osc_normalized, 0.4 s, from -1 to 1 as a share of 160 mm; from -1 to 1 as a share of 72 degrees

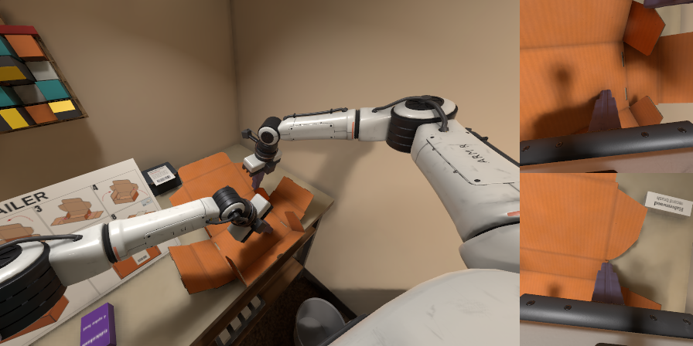R 599 -240 902, 27 7 -96, 26 -97 0, 0. L 446 -216 836, 13 -50 -86, 22 -83 51, 0. Base. Camera 146 -36 1351, 71 -35 -62, -44 -90 0

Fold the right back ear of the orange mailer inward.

[-0.239, -0.063, 0.034, 0.000, 0.000, 0.000, 1.00, 0.000, 0.000, 0.000, 0.000, 0.000, 0.000, 1.00, 0.000, 0.000, 0.000]
